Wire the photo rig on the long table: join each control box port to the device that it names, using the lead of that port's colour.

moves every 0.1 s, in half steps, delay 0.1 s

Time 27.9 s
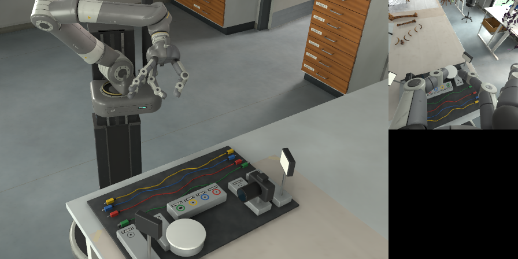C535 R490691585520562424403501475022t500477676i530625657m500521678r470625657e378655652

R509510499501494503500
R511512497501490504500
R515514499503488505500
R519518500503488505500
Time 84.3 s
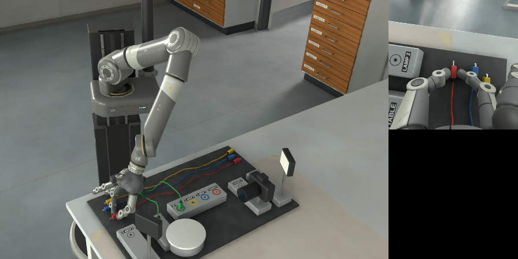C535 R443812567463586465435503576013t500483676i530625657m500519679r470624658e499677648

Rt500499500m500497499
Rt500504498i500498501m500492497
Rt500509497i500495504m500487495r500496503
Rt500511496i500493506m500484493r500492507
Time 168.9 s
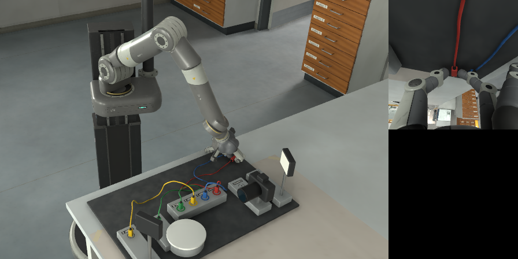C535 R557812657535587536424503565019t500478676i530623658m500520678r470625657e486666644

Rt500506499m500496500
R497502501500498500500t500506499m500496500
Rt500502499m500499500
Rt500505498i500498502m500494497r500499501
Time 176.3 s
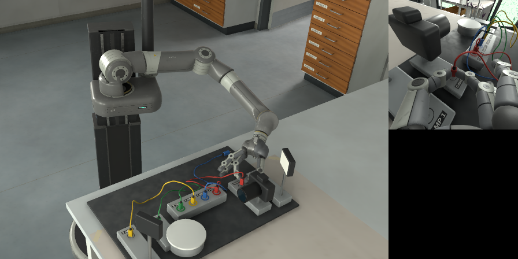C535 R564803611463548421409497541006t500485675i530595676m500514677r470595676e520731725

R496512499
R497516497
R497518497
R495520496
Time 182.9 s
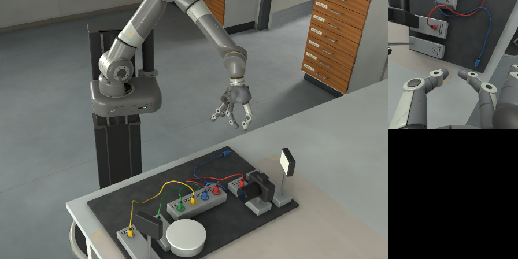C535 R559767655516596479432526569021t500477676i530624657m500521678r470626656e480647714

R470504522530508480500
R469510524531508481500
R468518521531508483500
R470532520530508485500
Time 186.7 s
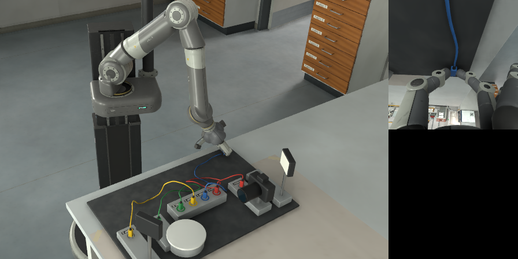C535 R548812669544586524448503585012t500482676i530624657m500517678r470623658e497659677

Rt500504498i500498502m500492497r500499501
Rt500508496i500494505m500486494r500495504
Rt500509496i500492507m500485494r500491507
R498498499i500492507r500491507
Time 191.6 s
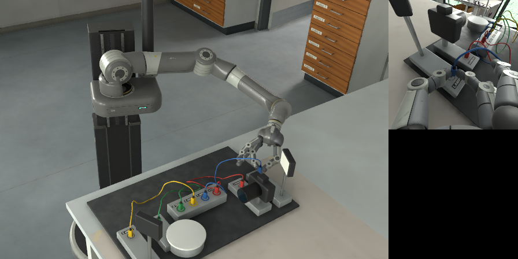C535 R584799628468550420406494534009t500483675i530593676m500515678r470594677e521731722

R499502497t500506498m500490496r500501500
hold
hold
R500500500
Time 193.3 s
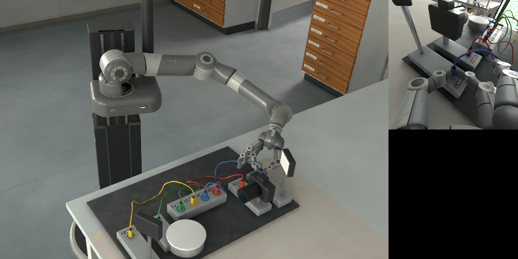C535 R584803627467549419406494534008t500483675i530595676m500515678r470595676e522734719

Rt500516493m500475488
Rt500518492m500472487
Rt500520491m500470485
Rt500523489i500501500m500466481r500501500
R499508497t500533481i500502499m500451467r500502500
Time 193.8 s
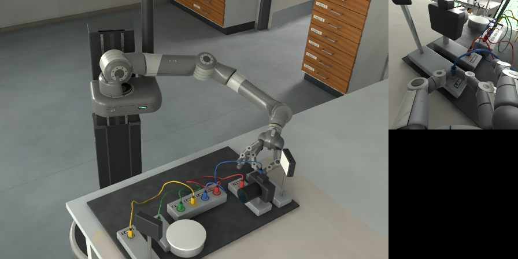C535 R584803627467549419406494534007t500484675i530595676m500514677r470595676e522735719

R497510497t500536479i500501500m500448463r500501500
R497512495502500501500t500536478m500448462r500499500
R496514494i500499500
R496516494
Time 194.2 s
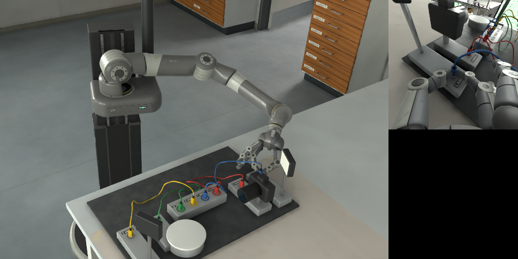C535 R584803627467549419406494534006t500485675i530596676m500514677r470596676e522735719

R496518494
R494520492
R494522492
hold
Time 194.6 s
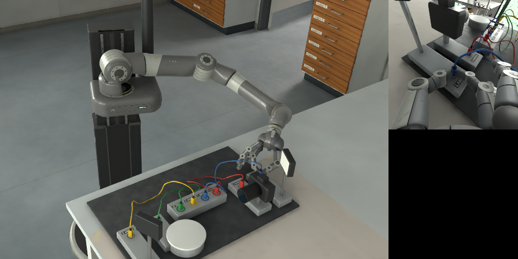C535 R584804627467549419406494534006t500485674i530595676m500514677r470595676e522736719

R496516494
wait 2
R497510497
R498504499
R498502499
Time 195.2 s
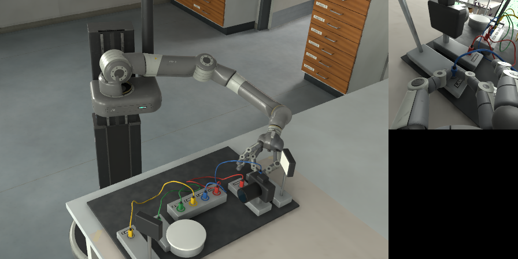C535 R584805626467549419406494534006t500485674i530595676m500514677r470595676e522736719

R498502499
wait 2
Rt500532481i500502499m500451466r500502500
Rt500518491i500512494m500469483r500512494
Rt500498499i500519490m500496497r500518490
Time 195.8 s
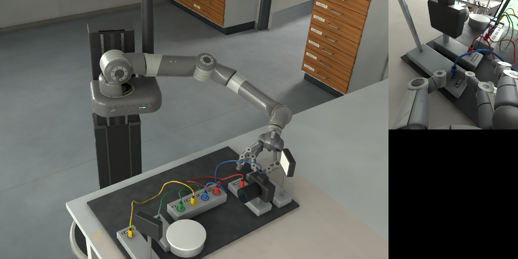C535 R584805626467550420406494534006t500485674i530596675m500514677r470597675e522735719

Rt500490501i500523486m500509501r500524484
Rt500489501i500519487m500510501r500519487
R500500500t500489502i500512490m500511502r500512490
Rt500495501m500505501
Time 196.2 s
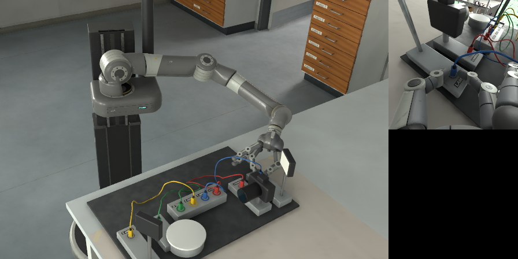C535 R584805626467550420406493534022t500476675i530621660m500522678r470621660e522736719

Rt500499500i500503497m500501500
R501498503t500501500i500505496m500498500r500502499
R504494508
R507488517m500499500
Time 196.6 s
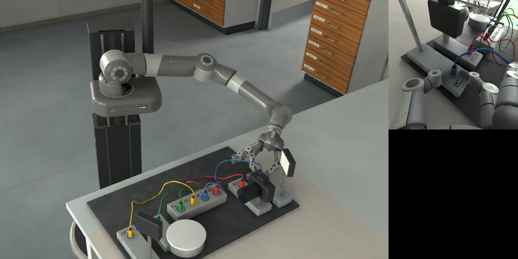C535 R584805627467549420406493534028t500474676i530623659m500524678r470625656e522735719

R510482528i500501499
R514478540
R518472550
R519468559
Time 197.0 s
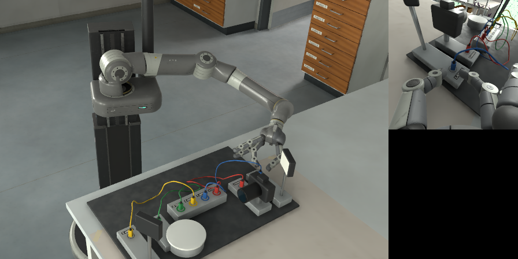C535 R587800634467549420406493534027t500474676i530625657m500524678r470625657e522734720

R517466564
R515464564
R515462566
R514458559
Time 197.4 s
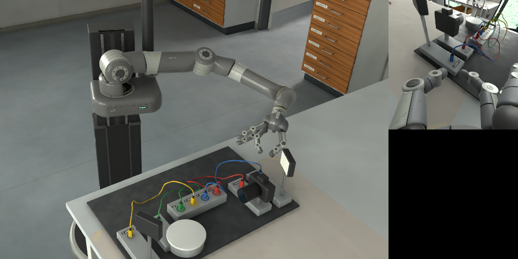C535 R591792648467549419406494534026t500474676i530625657m500524678r470625657e521731724

R511454545
R505458529
R503470518
R501484509
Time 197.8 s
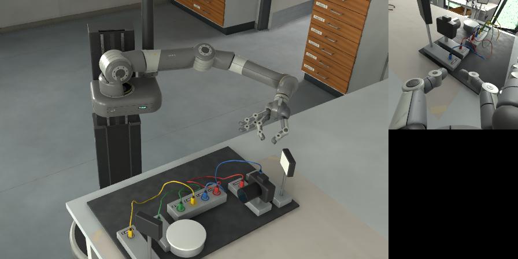C535 R593783658467550420406494534026t500474676i530625657m500524678r470625657e520727726

R501494504
R499498502
R500498500
hold
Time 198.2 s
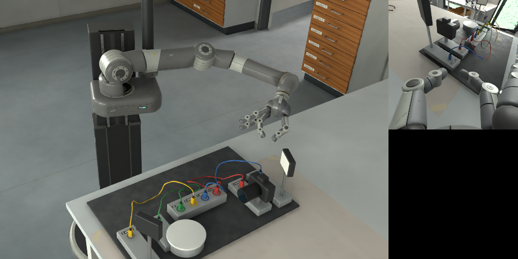C535 R593782659467549420406493534026t500474676i530625657m500524678r470625657e520726726

hold
hold
R489486503500504500500t500493500m500507500
R475468505500510500500t500484500m500516500
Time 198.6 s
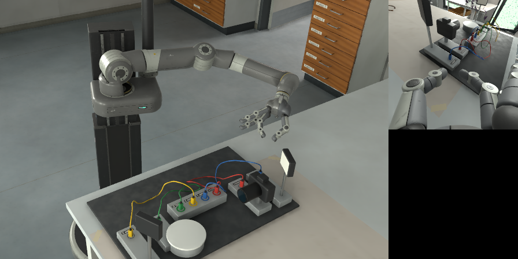C535 R593781659467549420406493535027t500474676i530625657m500524678r470625657e520726725

R464448507500516500500t500484500m500516500
R455438509500520500500
R453436510500522500500
R455440509500522500500
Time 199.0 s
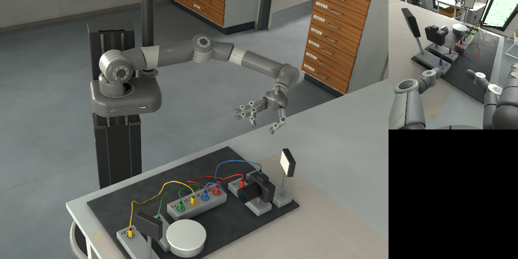C535 R585770661457550424411494546058t500459676i530625657m500540678r470625657e519718729

R464454507499518502500
R473466504499512502500
R482478503500508500500
R491486501500506500500
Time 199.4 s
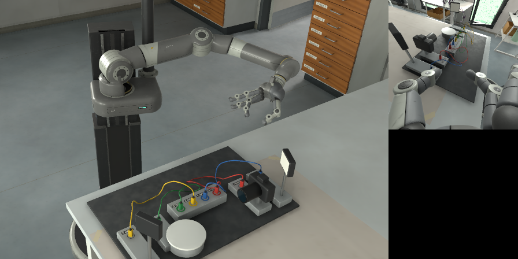C535 R577760662449550430417494555060t500457676i530625657m500541678r470624657e517711730

R494494500
R496498499
hold
hold
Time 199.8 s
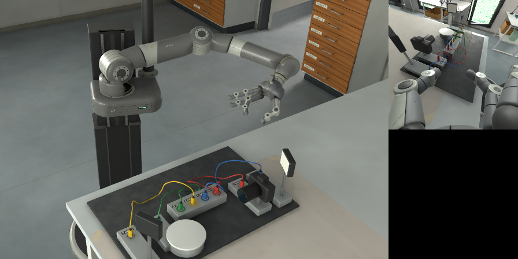C535 R576759662448550431418494557060t500457676i530625657m500541678r470624657e517709730

hold
hold
R500500500
hold
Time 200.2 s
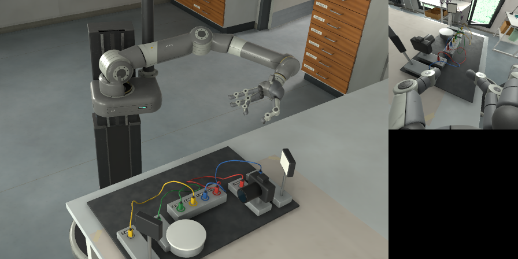C535 R576759662448550431418494557060t500457676i530625657m500541678r470624657e517709730

hold
hold
hold
hold
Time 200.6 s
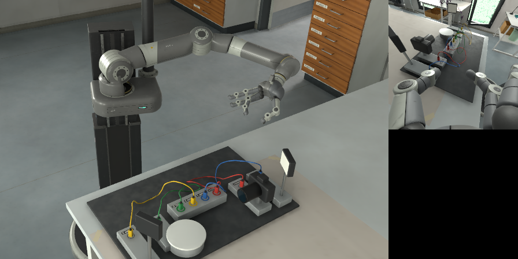C535 R576759662448550431418494557060t500457676i530625657m500541678r470624657e517709730

hold
hold
hold
hold
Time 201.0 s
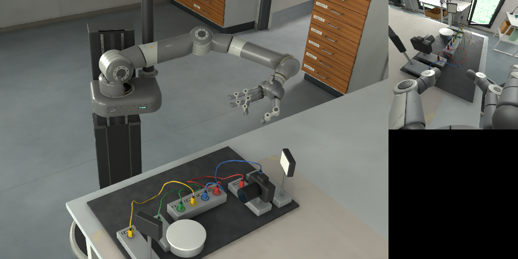C535 R576759662448550431418494557060t500457676i530625657m500541678r470624657e517709730

done
